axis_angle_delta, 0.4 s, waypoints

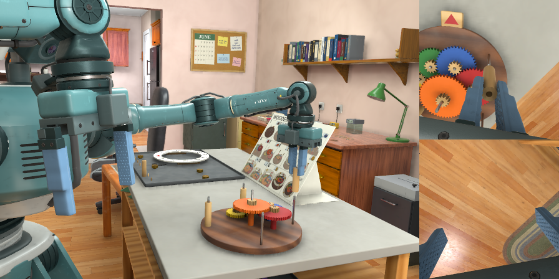R 363 -199 283, 12 0 -99, 0 100 0, 110. L 532 427 175, 0 0 -100, 90 -44 0, 16. Base. Camera 637 -559 424, -34 93 -17, 94 35 3

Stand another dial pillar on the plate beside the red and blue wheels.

left position: -0.1 0.0 -0.6; gripper: 0.0
base: 0.0 0.0 0.0
